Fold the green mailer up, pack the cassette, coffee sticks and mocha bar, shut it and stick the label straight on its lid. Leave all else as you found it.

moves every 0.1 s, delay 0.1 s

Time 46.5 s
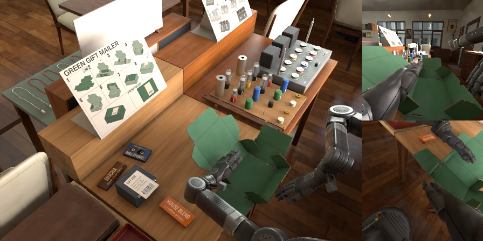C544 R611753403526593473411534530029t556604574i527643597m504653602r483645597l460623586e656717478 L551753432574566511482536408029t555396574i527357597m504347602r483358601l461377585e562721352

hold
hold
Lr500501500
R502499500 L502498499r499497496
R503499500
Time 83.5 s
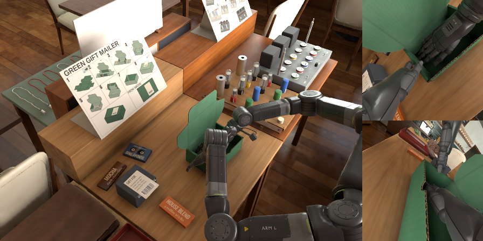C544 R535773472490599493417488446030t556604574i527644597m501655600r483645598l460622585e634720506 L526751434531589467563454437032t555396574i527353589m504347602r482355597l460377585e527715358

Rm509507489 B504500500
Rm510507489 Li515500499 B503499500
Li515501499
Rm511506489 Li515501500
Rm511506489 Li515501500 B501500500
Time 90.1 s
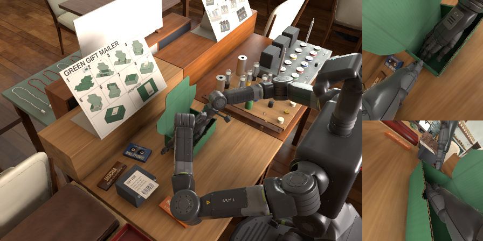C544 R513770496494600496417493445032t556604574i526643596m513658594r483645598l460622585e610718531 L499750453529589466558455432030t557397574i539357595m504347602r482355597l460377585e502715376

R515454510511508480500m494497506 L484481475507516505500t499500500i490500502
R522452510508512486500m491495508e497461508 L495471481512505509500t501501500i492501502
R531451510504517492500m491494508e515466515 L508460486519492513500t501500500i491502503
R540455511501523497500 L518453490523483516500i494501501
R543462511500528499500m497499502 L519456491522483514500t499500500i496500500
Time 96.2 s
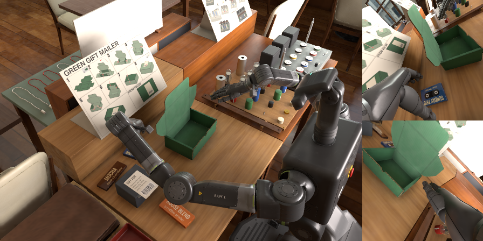C544 R555741524500600500406500535029t556604574i526643596m504653602r483645598l460622585e644724546 L451739468500600500476500403093t515507624i521399626m504399625r487399621l472401605e496714397

L504542505500508500500
L501534499
hold
L501500499
hold
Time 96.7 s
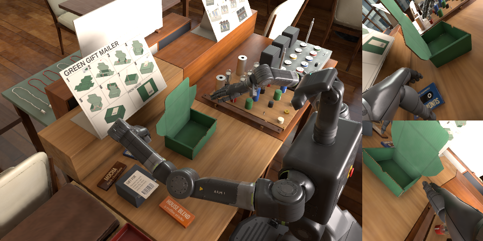C544 R555742524500600500406500535029t556604574i526643596m504653602r483645598l460622585e644724546 L453753471500600500461500408093t515507624i521399626m504399625r487399621l472401605e498719402

hold
L501515499
L501529499501499500500
L501536498
L500527499500499500500
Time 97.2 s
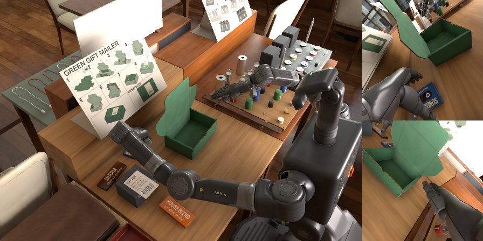C544 R555742524500600500406500535029t556604574i526643596m504653602r483645598l460622585e644724546 L453758471500600500462500408093t515507624i521399626m504399625r487399621l472401605e499721402

L501515499
hold
hold
hold
Lt500498500i500502500m500503500r500504500l500503502
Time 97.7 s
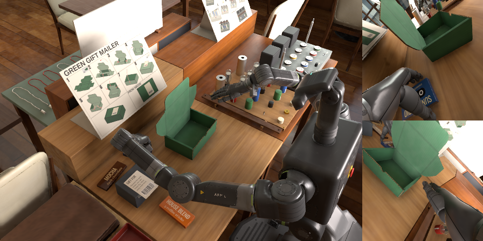C544 R555741524500600500406500535029t556604574i526643596m504653602r483645598l460622585e644724546 L453766471500600500463500407093t515507624i521399626m504399625r487399621l472401605e500725401

Lt500496500i500505500m500505500r500506500l500505502
Lt500496500r500506500
Lt500496500i500504500m500506501r500506500l500501501
Lt500496500i500504500m500506501r500506500l500504502
Lt500496500i500504500r500506500l500510502
L500501498t500496500i500504500m500505500r500506500l500505502
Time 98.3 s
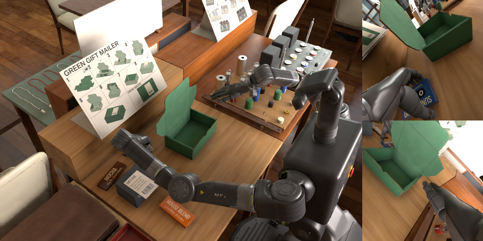C544 R555742524500600500406500535029t556604574i526643596m504653602r483645598l460622585e644724546 L453766471501600500463500407082t515501625i521405626m504403625r488408621l472406607e500725401

Lt500497500i500504500m500505500r500506500l500504500
Lt500497500i500504500m500505500r500506500l500504500
Lt500497500i500504500m500505501r500505500l500504500
Lt500496500i500504500m500505501r500501500l500504500
Lt499501500i500504500m500505500l500504500
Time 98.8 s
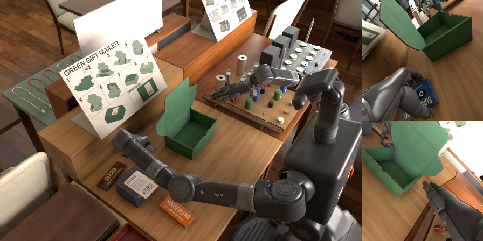C544 R555742524500600500406500535029t556604574i526643596m504653602r483645598l460622585e644724546 L453766471501600500463501407074t516497625i521412626m504406625r487416621l472416609e500725402

Lt499502500i500504500l500504500
Li500504500m500505500l500504500
Lm500505500l500504500
Lt500501500i500504500m500505500l500504500
Li500504500m500505500l500504500
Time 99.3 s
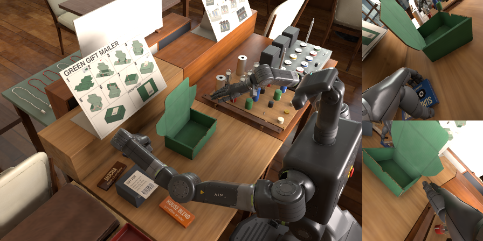C544 R555742524500600500406500535029t556604574i526643596m504653602r483645598l460622585e644724546 L453766471501600500463501407071t515499625i521415626m504410625r487415621l472422609e500725402

Lm500505501l500504500
Lt500501500i500504500m500505501l500504500
Li500505500m500505500l500505500
Lt500501500i500499500m500505500l500505500
Lm500505500l500505500
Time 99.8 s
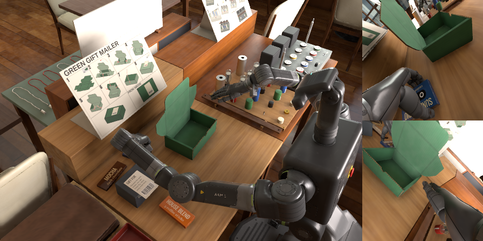C544 R555742524500600500406500535029t556604574i526643596m504653602r483645598l460622585e644724546 L453766471501600501463501407069t515501625i521418626m504415626r487416621l472429609e500725402

Lm500505500l500506500
Lm500505500l500506500
Ll501506500
Lt500498500i500501500m500501500l500490500
Lt500492501i500504500m500501500r500501500l500483500
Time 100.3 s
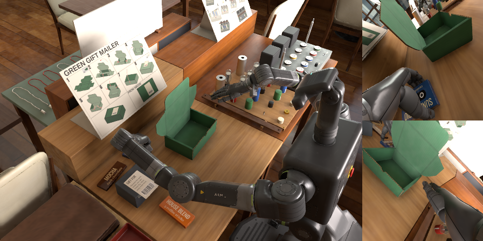C544 R555742524500600500406500535029t556604574i526643596m504653602r483645598l460622585e644724546 L453766471501600500463501407068t515501625i521417626m504419625r487416621l472438609e500725402

Lt501486501i500507499m500503499r500502500
Lt501485501i500508499m500504499
Lm500506499r500502500l501499499
Lt500487500r500502500
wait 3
L501488499
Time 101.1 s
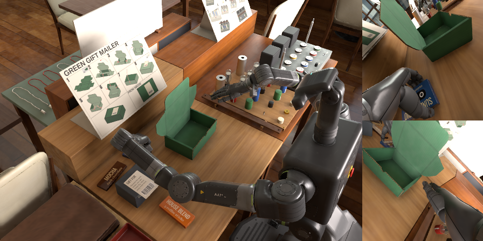C544 R555742524500600500406500535029t556604574i526643596m504653602r483645598l460622585e644724546 L453766471501600500463500407064t515498625i521419625m504418625r487418621l473422609e500725402

L501474499
L500453499
L501442498500499501500
L499442496500495501500e493474495
L498452493500490500500e493482490
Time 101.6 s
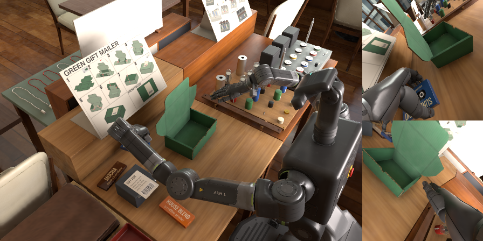C544 R555741524500600500406500535029t556604574i526643596m504653602r483645598l460622585e644724546 L453749471500600500464500407064t515498625i521419625m504419625r487418621l473422609e498719401

L494466488500482499500e494494481
L492477485501475500500e494505473
L490487481500470500500e496512468
L492493479500468500500e497515466
L500497477500470500500
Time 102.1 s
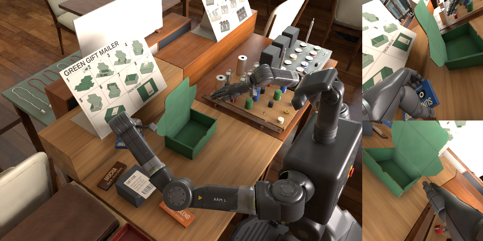C544 R555741524500600500406500535029t556604574i526643596m504653602r483645598l460622585e644724546 L450736464500600500499500400064t515498625i521419625m504419625r487418621l473422609e495717391

L511497477501475500500
L529498475500483500500t499487501r500502500
L544498476500491500500
L556499478500496500500
L559499485500497499500
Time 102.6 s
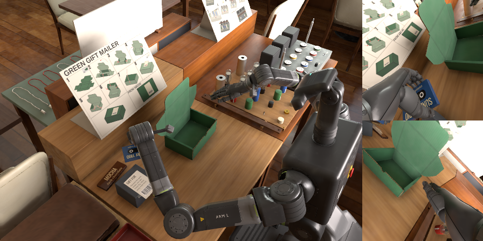C544 R555741524500600500406500535029t556604574i526643596m504653602r483645598l460622585e644724546 L461735453499600500531500405064t515498625i521419625m504419625r487418621l473422609e496725372

L557499501500493499500
L552500519499489499500
L547501538499484499500
L543501550500481499500
L541500556500480500500
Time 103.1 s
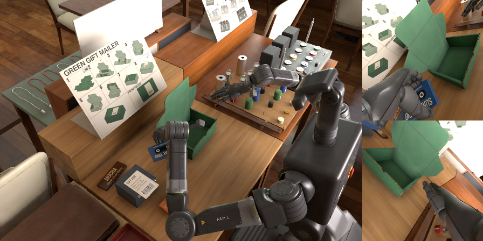C544 R555741524500600500406500535029t556604574i526643596m504653602r483645598l460622585e644724546 L485736460500600500547500412064t515498625i521419625m504419625r487418621l473422609e498730370

L541500557500479500500
L541500556500479500500
L541500554500479500500e517492569
L540501554500480500500e519483565
L536504550500481501500e518474555
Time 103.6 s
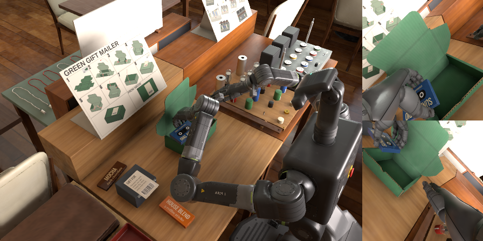C544 R555742525500600500406500535029t556604574i526643596m504653602r483645598l460622585e644724546 L504737488500600500574499433064t515498625i521419625m504419625r487418621l473422609e501729403

L523516538501486501500e511477534
L509526523501492500500e504486514
L500523508e499495501
hold
L500500499
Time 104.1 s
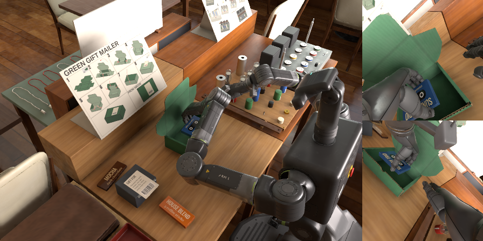C544 R555742524500600500406500535029t556604574i526643596m504653602r483645598l460622585e644724546 L512745502500600500584500446064t515498625i521419625m504419625r487418621l473422609e506720417

Lt498487500m501505500
hold
hold
L499499498
L498499497
